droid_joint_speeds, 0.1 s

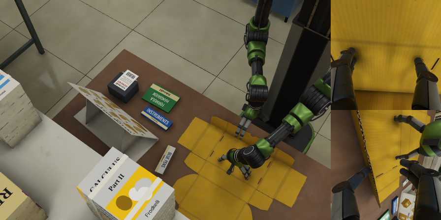R joints -32 -8 106 0 -99 27, 446 -42 95, 64 5 -77, 77 6 64, 66, tips 0 -44 145, 12 39 146, -12 39 146. L joints -15 28 47 41 -69 96, 583 13 16, -5 1 -100, 6 -100 -1, 126, tips 0 75 146, 12 -74 147, -12 -74 146. Torso joints 734. Base. Camera 1324 248 1730, -40 -34 -85, -61 79 -3

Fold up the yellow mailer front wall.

[0.17, 0.29, -0.38, 0.07, 0.02, -0.18, 0.61, 0.000, 0.000, 0.000, 0.000, 0.000, 0.000, 0.000, 0.000, 0.000, 0.00, 0.00, 0.00, 0.00, 0.00, 0.00, 0.07, 0.000, 0.000, 0.000, 0.000, 0.000, 0.000, 0.000, 0.000, 0.000, 0.000, 0.000, 0.000, 0.00]
